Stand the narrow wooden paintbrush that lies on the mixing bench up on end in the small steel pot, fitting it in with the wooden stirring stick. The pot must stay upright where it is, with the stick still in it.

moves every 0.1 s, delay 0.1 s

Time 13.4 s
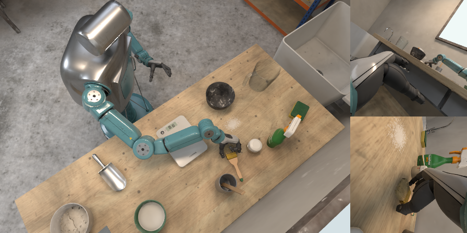C568 R559766309518580443595500530046t514505624i515589625m506544575e460739311 L469789429513501401406532488096t515512623i521394624m504394625e399773525

hold
Rt501506500i500493500
R500501499t501512500i500488500
Rt501513500i500487500
Rt501512500i501488500
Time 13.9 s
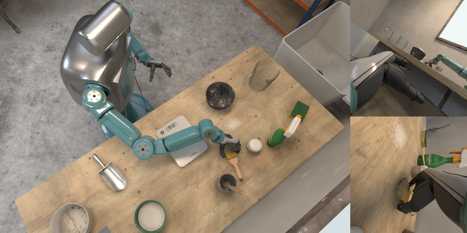C568 R559766309518580443595500530033t514514624i514579625m506544575e460739311 L469789429513501401406532488096t515512623i521394624m504394625e399773525

Rt501510500i500495500
Rt501501500i501496500m500500499
Rt502508499i502489498m500500497
Rt503515497i503481496
Rt502518497i502481496m500500497
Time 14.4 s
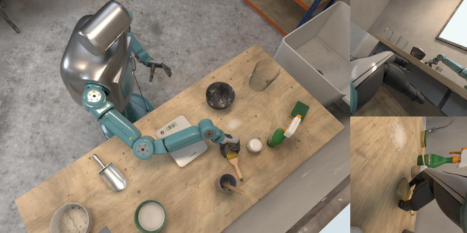C568 R559766309518580443595500530029t514516624i515575625m506544572e460739311 L469789429513501401406532488096t515512623i521394624m504394625e399773525

Rt502520496i502479496m500500497
Rm500500497
Rm500500497
Rm500500497
hold
Rm500500497
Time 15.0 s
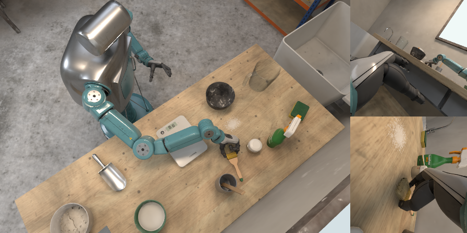C568 R559766309518580443595500530028t514516624i515575625m506544567e460739311 L469789429513501401406532488096t515512623i521394624m504394625e399773525

R500498499
R500491499m500500497
R500480498499500500500
R499468498498499501500
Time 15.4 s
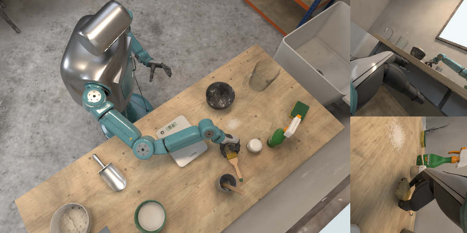C568 R559763309518580442595500530028t515516624i515575625m506544564e460737310 L469789429513501401406532488096t515512623i521394624m504394625e399773525

R497463497495494505500m500501499
R495462496488486510500
R494465495483481513500
R494467494482479515500
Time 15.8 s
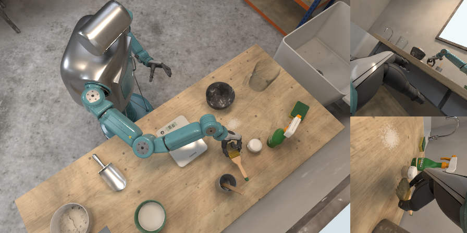C568 R557747307520572434588517545029t515516624i515575625m506545563e462728310 L469789429513501401406532488096t515512623i521394624m504394625e399773525

R494470493482479515500
R493471492482479515500
R492473492482479515500
R492474491482478515500
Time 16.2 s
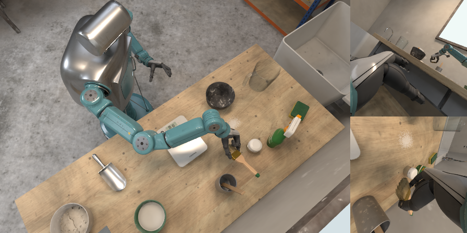C568 R555734303527559424564548560029t515516624i515575625m506545563e464718312 L469789429513501401406532488096t515512623i521394624m504394625e399773525

R492475490481478515500
R492476490481479515500
R492477490482479515500
R492478489482479515500
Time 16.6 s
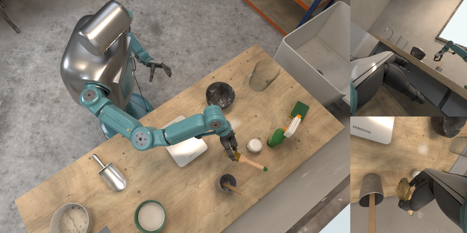C568 R552723299541545421531575558029t515516624i515575625m506545563e464710313 L469789429513501401406532488096t515512623i521394624m504394625e399773525

R492478489481479514500
R492479489481479514500
R492480488482479515500
R492482487482479515500
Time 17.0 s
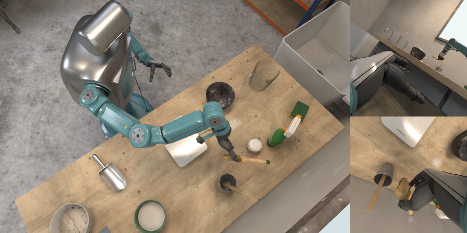C568 R549714294557534425497592540029t515516624i515575625m506545563e463704313 L469789429513501401406532488096t515512623i521394624m504394625e399773525

R493483487482479515500
R493483487481479515500
R493484487481479515500
R494486487482479514500
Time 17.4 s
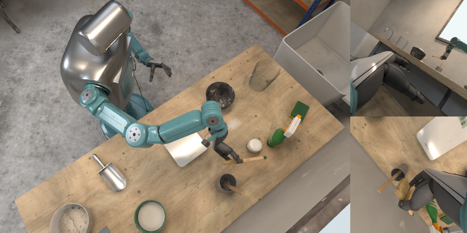C568 R546707289571530437469595509029t515516624i515575625m506545563e460700312 L469789429513501401406532488096t515512623i521394624m504394625e399773525

R495486487482479514500
R495487487482479515500
R496488488481479515500
R496489488481479515500
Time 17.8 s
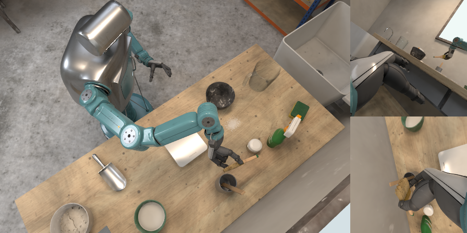C568 R545701284582532452452583473029t515516624i515575625m506545563e457697308 L469789429513501401406532488096t515512623i521394624m504394625e399773525

R497490488482479515500
R498492488482479515500
R499493489482478514500
R499494488482478514500
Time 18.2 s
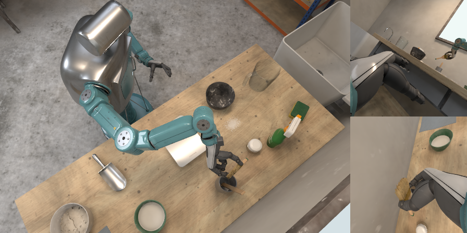C568 R544698280587540470450560437029t515516624i515575625m506545563e452696305 L469789429513501401406532488096t515512623i521394624m504394625e399773525

R500495489482479515500
R501496490482479515500
R502497491482479514500
R502498491482479513500
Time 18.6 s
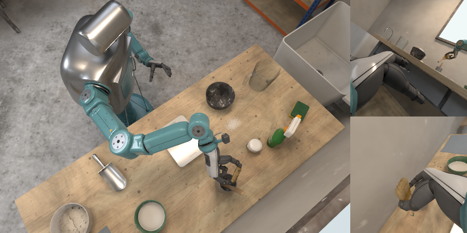C568 R544697276584552484464531412029t515516624i515575625m506545563e448695301 L469789429513501401406532488096t515512623i521394624m504394625e399773525

R503500492484482512500
R503501494487485510500
R503501496491489508500
R501501497494493505500t500520496
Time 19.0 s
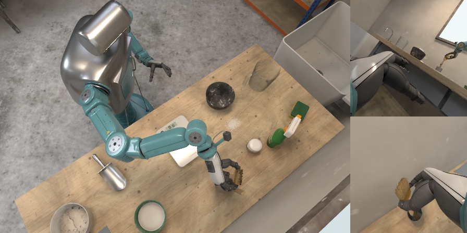C568 R545698273578563491483508402029t515516624i515575625m506545563e446696300 L469789429513501401406532488096t515512623i521394624m504394625e399773525

R501500499497497502500
hold
R500500500500500500500
hold
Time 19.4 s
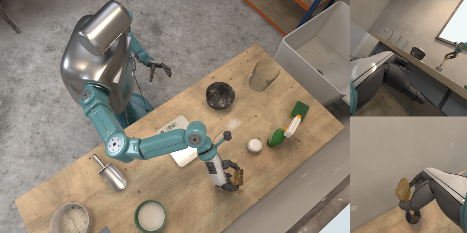C568 R545698273577564492485505401029t513516624i515575625m506545563e446696299 L469789429513501401406532488096t515512623i521394624m504394625e399773525

hold
hold
R500507500
R500515500
R500522499501500500500t503520497
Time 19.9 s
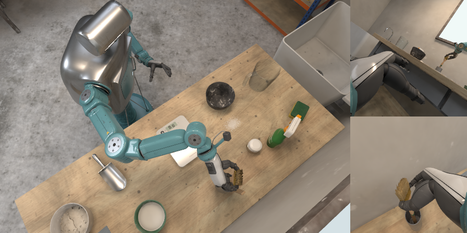C568 R545701273577564492485505401029t513516624i515575625m506545563e445697299 L469789429513501401406532488096t515512623i521394624m504394625e399773525

R500526499502500500500
R500532498503500500500
R500536498503500500500
R500538497503501500500
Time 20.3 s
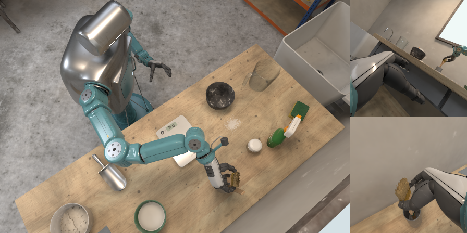C568 R545716272577564494485509402029t514516624i515575625m506545563e443703295 L469789429513501401406532488096t515512623i521394624m504394625e399773525

R500537497504500500500
R500534497505500501500
R500530498505500501500e497507497
R500524499505500501500
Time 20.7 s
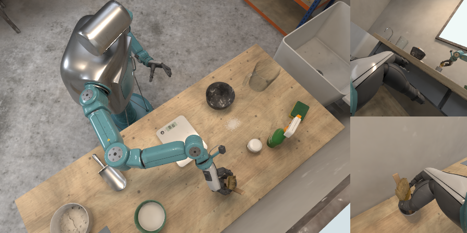C568 R545728272576565498485515402029t514516624i515575625m506545563e441708293 L469789429513501401406532488096t515512623i521394624m504394625e399773525

R500518499504500501500
R500512499503500501500
R500507499502500501500
hold
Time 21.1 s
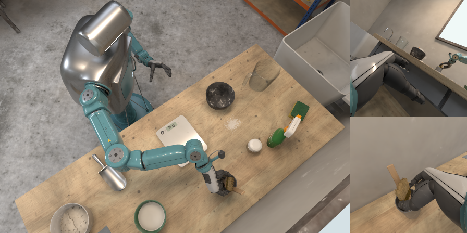C568 R545734271575566501484519403029t514516624i515575625m506545563e441710293 L469789429513501401406532488096t515512623i521394624m504394625e399773525

hold
hold
Rt501510499i502490499
Rt500501500i500499500
Rt500499500i500501500
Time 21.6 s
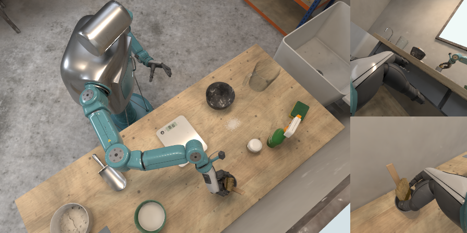C568 R545734271575566501484519403030t514515624i515576626m506545563e441710293 L469789429513501401406532488096t515512623i521394624m504394625e399773525

Rt500499500i499501500
Rt500498500i500502500
Rt500497500i500502500
Rt501492500i501509500m500499504
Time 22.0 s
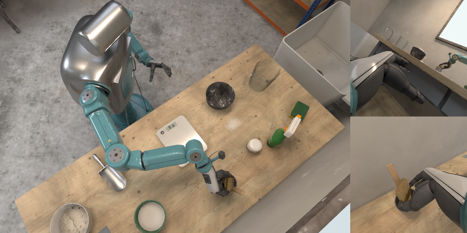C568 R545734271575566501484519403034t514513624i515578626m506545563e441710293 L469789429513501401406532488096t515512623i521394624m504394625e399773525

Rt501494500i500508500m500498507
Rm500498507
Rm500500506
R498499500m500501505
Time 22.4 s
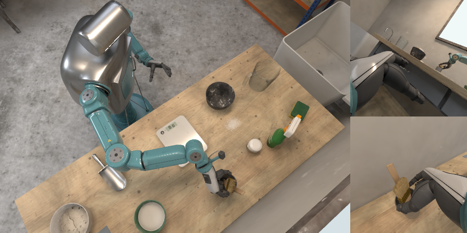C568 R545734271575566501484519403043t515507624i515586626m506543571e441710293 L469789429513501401406532488096t515512623i521394624m504394625e399773525

R495495500
R490489500t500501500
R485483500
R481476499
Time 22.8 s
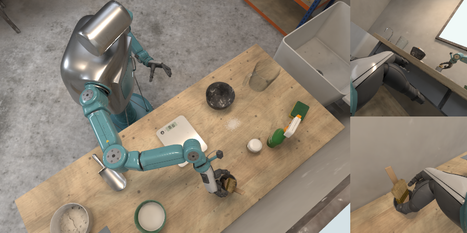C568 R542730271575566501484519403043t515507624i515586626m506544574e438709292 L469789429513501401406532488096t515512623i521394624m504394625e399773525

R476470499
R473466500
R472464500
R474464499
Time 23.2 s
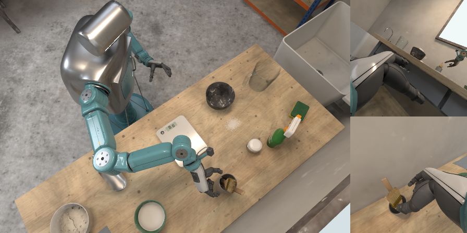C568 R531716271575566501484519403043t515507624i515586626m506544574e430705289 L469789429513501401406532488096t515512623i521394624m504394625e399773525

R476465499
R479470500
R483475500
R489484500
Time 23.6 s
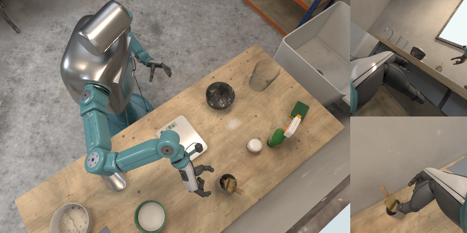C568 R522703271575566501484519403043t515507624i515586626m506544574e426702288 L469789429513501401406532488096t515512623i521394624m504394625e399773525

R496493500
R500498500
hold
R500500500
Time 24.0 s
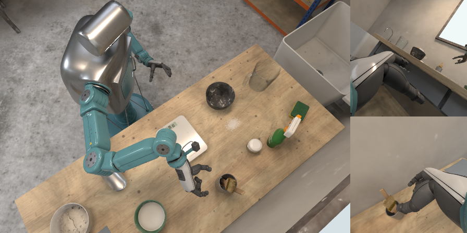C568 R521701271575566501484519403043t515507624i515586626m506544574e426702288 L469789429513501401406532488096t515512623i521394624m504394625e399773525

hold
hold
hold
hold
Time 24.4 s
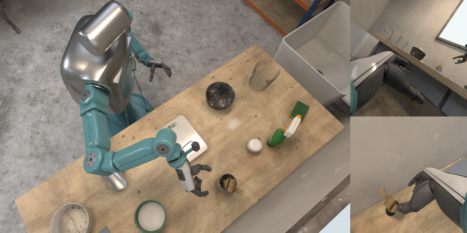C568 R521701271575566501484519403043t515507624i515586626m506544574e426702288 L469789429513501401406532488096t515512623i521394624m504394625e399773525

hold
hold
hold
hold
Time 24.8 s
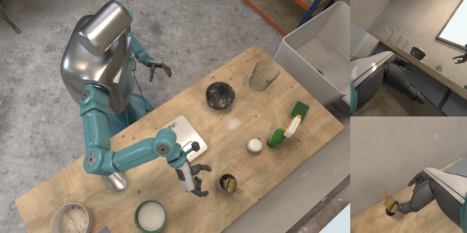C568 R521701271575566501484519403043t515507624i515586626m506544574e426702288 L469789429513501401406532488096t515512623i521394624m504394625e399773525

done
